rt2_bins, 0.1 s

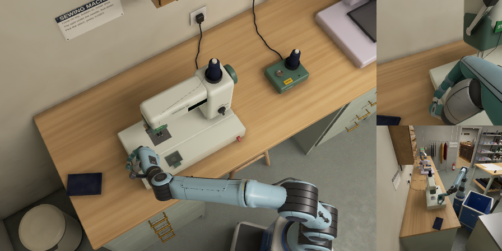R 305 770 1015, -10 66 -75, 99 15 0, 4, tips 18 38 148, 19 67 149, 8 53 75, -12 51 67, -26 50 61. Camera -78 388 2432, 38 13 -92, 26 -97 -3

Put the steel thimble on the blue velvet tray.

0 119 143 125 128 128 136 255 128 128 128 128 128 128 128 128 128 128 128 128 128 128 128
